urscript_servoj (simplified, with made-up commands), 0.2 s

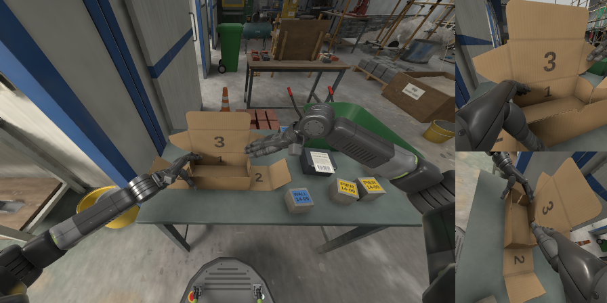R joints 68 50 -62 112 78 -75 2, 440 -154 167, -8 -12 -99, 56 82 -14, 29, tips 55 104 75, 27 142 100, 4 153 102, -17 145 97, -39 121 88. L joints 24 52 -46 115 22 -26 72, 472 124 76, 23 -64 -73, -95 0 -31, 96, tips 16 29 114, 21 -104 125, 5 -107 125, -9 -109 121, -30 -104 102. Torso joints 289. Base. Head 0 45. Camera 93 0 600, 68 0 -73, 0 -100 0
right: servoj([1.1955, 0.8642, -1.0827, 1.9504, 1.3589, -1.3113, 0.0270])
right: rq_move(179)
right: set_thumb([0.055, 0.104, 0.075])
right: set_index([0.027, 0.142, 0.100])
right: set_middle([0.004, 0.153, 0.102])
right: set_ring([-0.017, 0.145, 0.097])
right: set_little([-0.039, 0.121, 0.088])
left: servoj([0.4158, 0.9038, -0.8047, 2.0008, 0.3912, -0.4610, 1.2609])
left: rq_move(0)
left: set_thumb([0.016, 0.029, 0.114])
left: set_index([0.021, -0.104, 0.125])
left: set_middle([0.005, -0.107, 0.125])
left: set_ring([-0.009, -0.109, 0.121])
left: set_little([-0.030, -0.104, 0.102])
set_torso([0.289])
set_base([0.000, 0.000, 0.0000])
set_head([0.0002, 0.7770])

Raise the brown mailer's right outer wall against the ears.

right: servoj([1.1976, 0.8681, -1.0818, 1.9453, 1.3680, -1.3169, 0.0146])
right: rq_move(182)
right: set_thumb([0.056, 0.104, 0.075])
right: set_index([0.026, 0.142, 0.098])
right: set_middle([0.004, 0.153, 0.101])
right: set_ring([-0.017, 0.144, 0.097])
right: set_little([-0.039, 0.123, 0.085])
left: servoj([0.4257, 0.9054, -0.8189, 1.9876, 0.4133, -0.4534, 1.2571])
left: set_thumb([0.017, 0.029, 0.114])
left: set_index([0.021, -0.106, 0.125])
left: set_middle([0.004, -0.107, 0.125])
left: set_ring([-0.014, -0.106, 0.122])
left: set_little([-0.025, -0.105, 0.101])
set_base([0.000, 0.000, -0.0001])
